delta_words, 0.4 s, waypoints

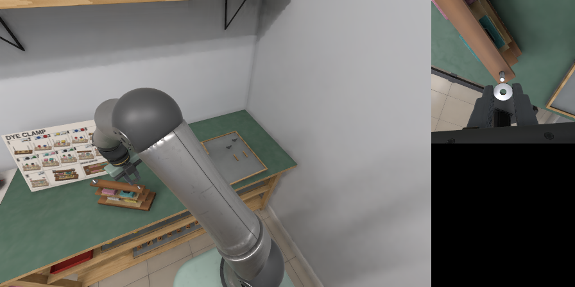R -331 589 372, 5 100 -3, 60 -1 80, 23. Base. Camera 1550, 0 72 70, 100 0 0

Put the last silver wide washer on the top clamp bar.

R down 30 close 6 B500500500
